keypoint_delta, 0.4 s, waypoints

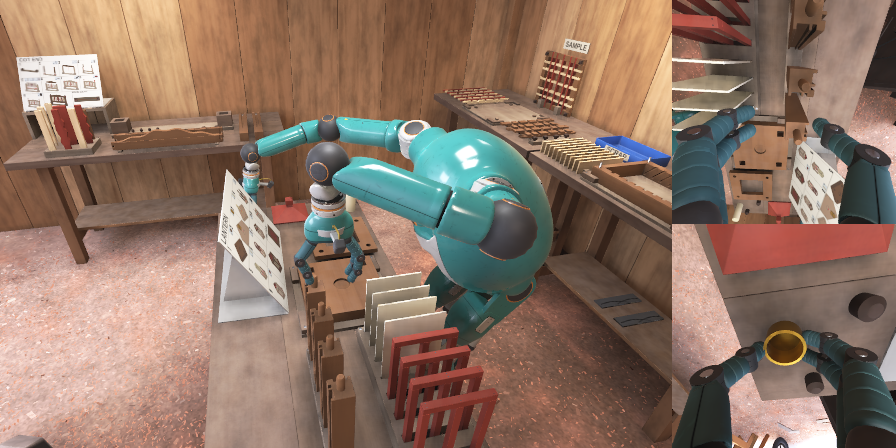R -330 785 1359, -10 99 -1, 13 0 -99, 36, tips 0 -27 145, 12 27 147, -12 25 146. L -14 507 624, 0 100 0, -98 0 -21, 64, tips 0 41 146, 12 -40 147, -12 -40 147. Base. Camera 766, 0 53 85, 100 1 0

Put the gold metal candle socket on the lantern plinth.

R514453488501500485497500515t500525491i500480493m500482494 L500500500496500499504500501t500500500i500499500m500499500 B500500500
